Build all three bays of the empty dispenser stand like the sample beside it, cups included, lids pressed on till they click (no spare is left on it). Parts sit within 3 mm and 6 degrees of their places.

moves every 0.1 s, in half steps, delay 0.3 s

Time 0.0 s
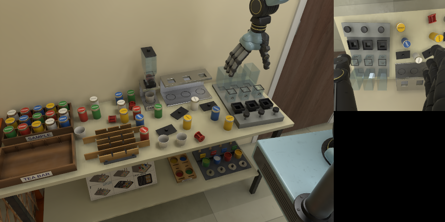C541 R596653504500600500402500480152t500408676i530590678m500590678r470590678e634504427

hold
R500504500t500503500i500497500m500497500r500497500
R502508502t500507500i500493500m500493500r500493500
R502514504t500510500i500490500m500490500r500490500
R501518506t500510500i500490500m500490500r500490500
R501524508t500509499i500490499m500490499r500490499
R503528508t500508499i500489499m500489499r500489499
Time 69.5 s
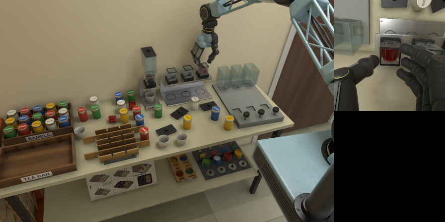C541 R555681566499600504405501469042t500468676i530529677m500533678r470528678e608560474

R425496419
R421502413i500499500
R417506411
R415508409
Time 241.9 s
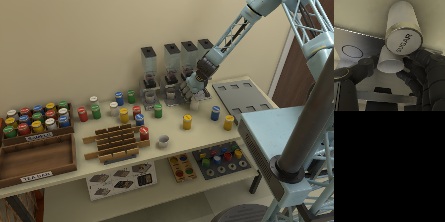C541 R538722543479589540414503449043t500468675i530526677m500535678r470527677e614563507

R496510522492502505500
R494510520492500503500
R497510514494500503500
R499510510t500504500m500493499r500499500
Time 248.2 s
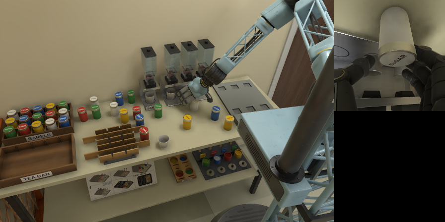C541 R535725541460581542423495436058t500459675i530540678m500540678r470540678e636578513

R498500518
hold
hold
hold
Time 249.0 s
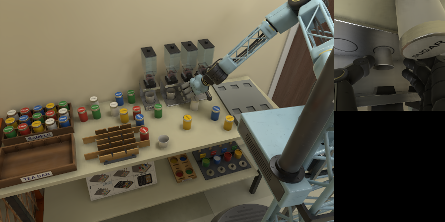C541 R536724549459577548419494441058t500459675i530540678m500540678r470540678e643584514

R503500512
R501500510
R497500506
R494500501
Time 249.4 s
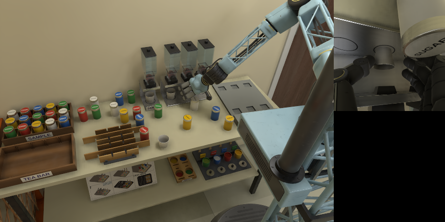C541 R536724550458577548419493441058t500459675i530540678m500540678r470540678e643584514

R494500501
R494500499
R496498500
R498498500r500500501
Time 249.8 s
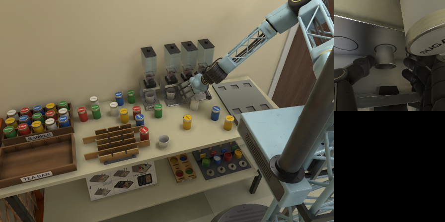C541 R536724551458577548419493442058t500459675i530540678m500540678r470540678e643584514

hold
hold
hold
R506500495r500499500
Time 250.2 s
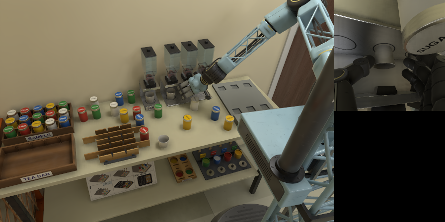C541 R535724551458577549419493442058t500459675i530540678m500540678r470540678e642585514

R511498487
R510486475
R507472462
R504462454
R504458448
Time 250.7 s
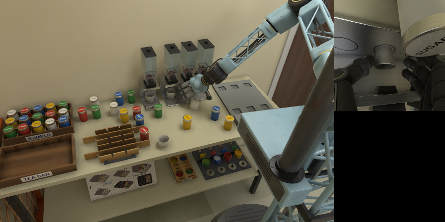C541 R536723549458577549419493442058t500459675i530540678m500540678r470540678e643585514

R505456446
R505456444
R503456444
R503456444t500498501i500501500m500501500r500501500
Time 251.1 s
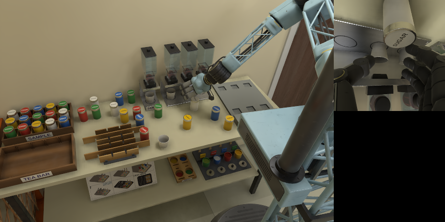C541 R537715539458577549419493442058t500459675i530540678m500540678r470540678e645578512

R507458440500498498500
R510462433500494496500e492450481
R509476420499486492500
R502494410497480488500
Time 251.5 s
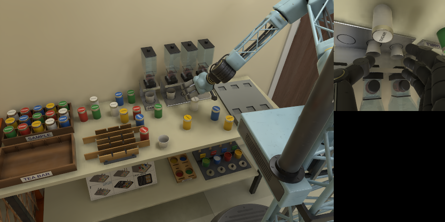C541 R538706528458577549419493442059t500458676i530540678m500540678r470540678e646570510

R478510404497474486500
R454518402497470486500
R436524402495468486500
R432526406495468486500
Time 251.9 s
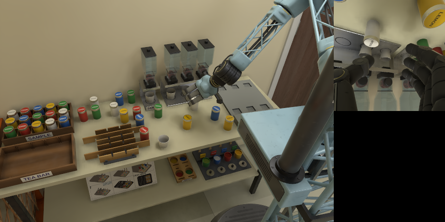C541 R539702510458580543426497433061t500456676i530540678m500541678r470541678e643561506

R429526410495468488500
R427524410495468488500
R427524410495468490500
R427524412497470492500
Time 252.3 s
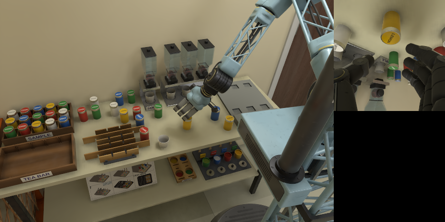C541 R526707489457585532443502418061t500456676i530540678m500541678r470541678e623560507

R433524416497470492500e398506475
R438522422497472494500e406502472
R451516438496478496500e432502478
R467510459496486498500
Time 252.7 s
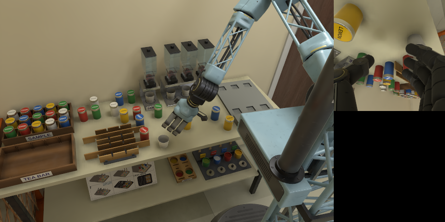C541 R511712470458588520464504407061t500456676i530540678m500541678r470541678e600562504

R486504481498492500500
hold
hold
hold
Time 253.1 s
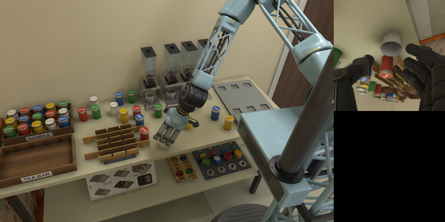C541 R502716459458590512477503403061t500456676i530540678m500541678r470541678e585563499

R500516500
R500532500498500500500
R502538502
R502534502
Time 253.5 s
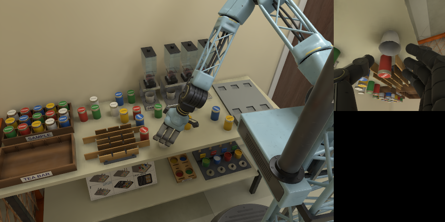C541 R501716458458590512478503402061t500456676i530540678m500541678r470541678e584563499

R502532498
R500528498t500502500i500498500m500498500r500498500
R500516500t500506500i500494500m500494500r500494500
R500504500t500509500i500491500m500491500r500491500
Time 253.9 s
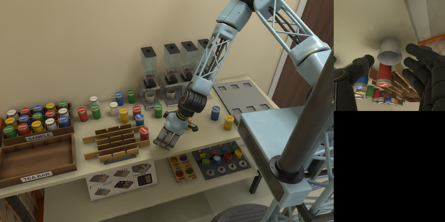C541 R502724458458590511478502402061t500456676i530540678m500541678r470541678e583571502

Rt500507500i500494500m500495500r500494500
Rt500506500i500494500m500494500r500494500
Rt500502499i500499499m500499499r500499499
Rt500504498i500498499m500497499r500498499
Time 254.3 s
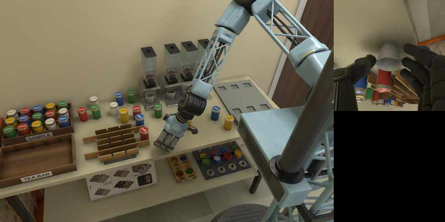C541 R502727458458590511478502402049t500462676i530534678m500535678r470535679e583575504

Rt500507498i500498499m500496499r500498499
R500498500t500508498i500497499m500495499r500497499
R500482500m500494499
R502462500i500498500m500492499r500498500
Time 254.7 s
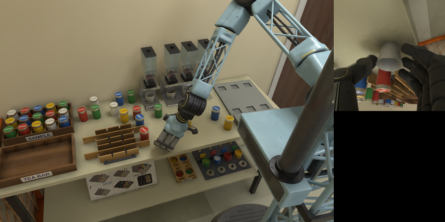C541 R502727458458590511478502402046t500465676i530531678m500534678r470531678e583575504

R502444502r500498500
R506434504i500499500
R519434518500504500500t500506499i500499500m500491498
R535440533500508498500
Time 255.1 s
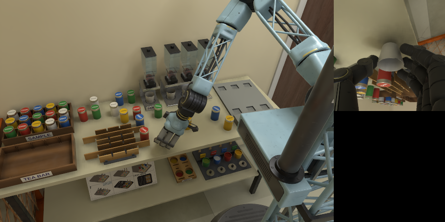C541 R502721458458590511478502402044t500467675i530529677m500535678r470529677e584571503

R552454551498510498500
R563466564498512498500
R574480573500514498500e575458496
R578486579500516498500e576466498
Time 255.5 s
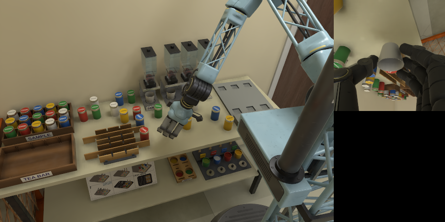C541 R507708463459590513474502403044t500467675i530528677m500535679r470528677e590556498

R581492581498518498500e580474501
R585496584498518498500e580480499
R585498584500516498500e579482497
R583498583502516498500e575484494
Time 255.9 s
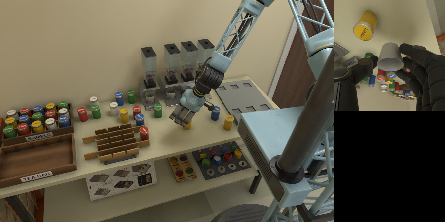C541 R522704479461591517464502407044t500467675i530528677m500535679r470528677e606546497

R583498585500518500500e571484492
R583500587500518500500
R577504589500518498500
R568512594502520498500
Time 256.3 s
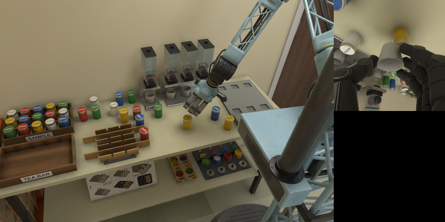C541 R540703497464591521453502412044t500467675i530528677m500535679r470528677e623542497

R560520599502522500500
R551528603502520500500
R535538603502520500500
R519546604502520500500e495546530
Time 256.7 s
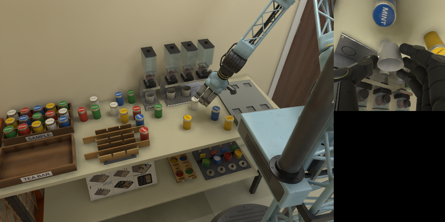C541 R556705517468591526441502419044t500467675i530528677m500535679r470528677e635541495

R504554597502520500500e481556535
R491552586502518502500e475558534
R485542563502512502500
R488530541502508500500
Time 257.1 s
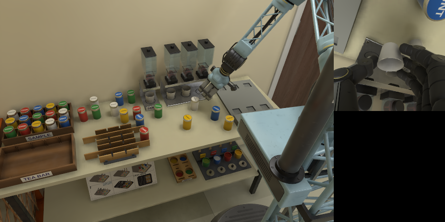C541 R563714539471591531430502429044t500467675i530528677m500535679r470528677e639549500

R492516519
hold
hold
hold
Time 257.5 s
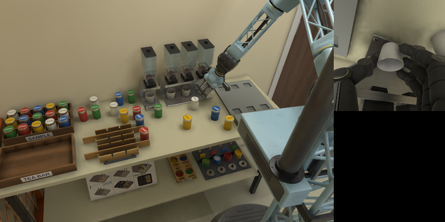C541 R561722551473590533424502435044t500467675i530528677m500535679r470528677e634558506

hold
hold
R498500498
Ri500499500m500490498r500499500
hold
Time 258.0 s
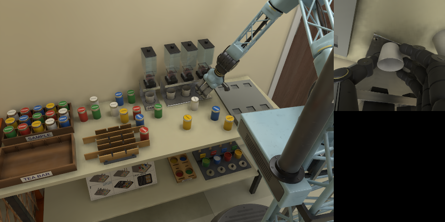C541 R561722551474590534424502435044t500467675i530528677m500535679r470528677e633559506

R500498500
hold
R500500502
R495504514498500504500
R492506523497500506500
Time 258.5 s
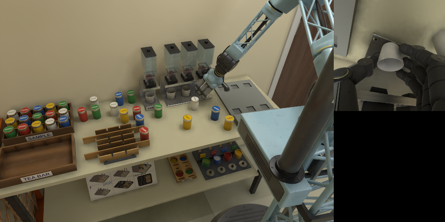C541 R560722551474590534424502435044t500467675i530527677m500535679r470527677e633559506

R494510526498500504500
R496512518498500504500t500504499m500492498
R497508510t500501500m500497500
Rt500499500m500501500
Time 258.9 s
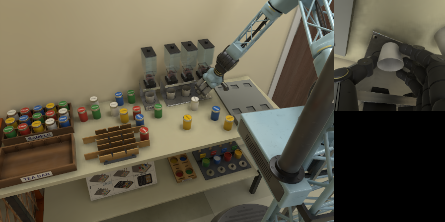C541 R559723554472590533424500435044t500467675i530527677m500535679r470527677e633560507

Ri500501500r500501500
Rt500499500i500502500m500501500r500502500
Rt500499500m500501500
Rt500497500i500504500m500503500r500504500
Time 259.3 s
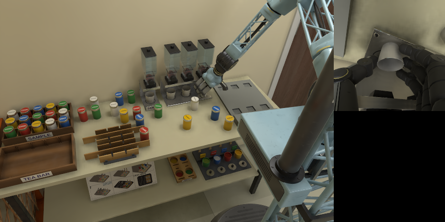C541 R559725556470590532424498435046t500466676i530527677m500535679r470527677e633562508

Rt500493500i500509501m500506500r500509501
Rt500493500i500510501m500506499r500510501
Ri500509500m500503499
Ri500505500m500499499r500505500
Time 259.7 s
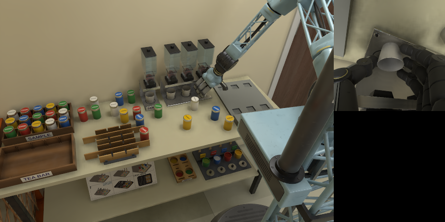C541 R559725556470590532424498435049t500465676i530529677m500537679r470529677e633563508

Rm500498500
R500500498500500498500
R503498490501500492500
R506496478501500486500
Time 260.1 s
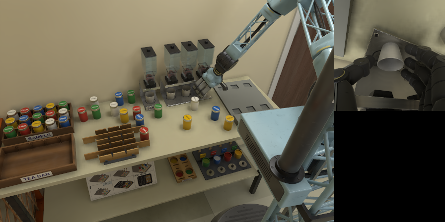C541 R559725556470590532424498435059t500459676i530539678m500542678r470538678e633563508

R511494471499500484500
R517496467499498484500t500501500i500499500m500498500r500499500
R523498470501498486500m500499500
R528502472501500488500t500505500i500498500m500498500r500498500
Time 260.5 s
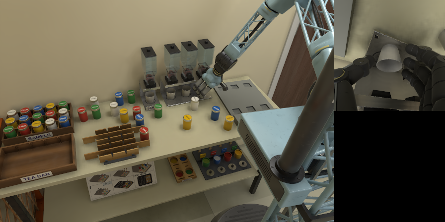C541 R559724554475591532424502435058t500458676i530539678m500540678r470540678e628560506

R534504479501500490500t500503500i500498500m500497500r500497500
R535504485499500490500t500505500i500495500m500495500r500495500
R537502495499500492500m500495500r500495500
R532502503501500492500i500499500m500499500r500499500e483490492
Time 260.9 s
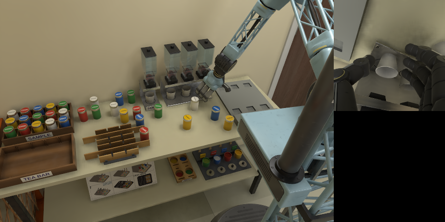C541 R564724548483593533426510434056t500459676i530539678m500539678r470539678e621555504

R519504510t500501500i500499500m500499500r500499500
R501502514t500501500m500499500
R494500518t500504500i500498500m500497500r500498500
R494498522t500501500i500501500m500499500r500500501
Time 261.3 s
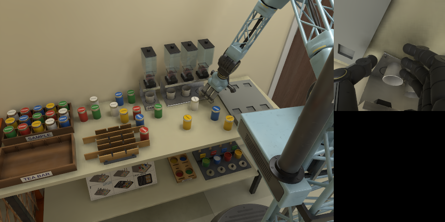C541 R572725546489594533427514434048t500463676i530535678m500534678r470535678e620553503

R494500522i500499500r500499500
R492500519
R494500520t500499500
R494498518
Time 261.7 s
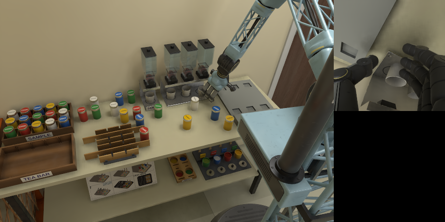C541 R572725550489594533427515434044t500466676i530534678m500533678r470534678e616553502

R495500510
hold
hold
hold
